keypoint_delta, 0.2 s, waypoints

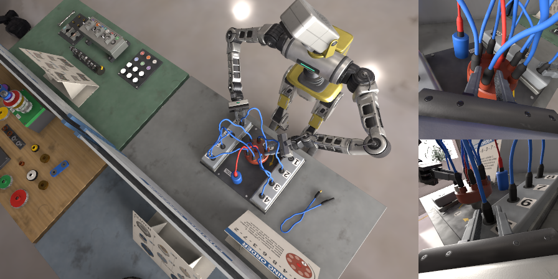R -55 1453 649, 12 12 -99, -99 0 -12, 27. L 66 1405 465, -91 40 -7, -7 1 100, 27. Base. Camera 1539, -15 92 35, 99 16 0

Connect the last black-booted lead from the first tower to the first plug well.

R499498508499501500499501500 L510496500502503500502503500
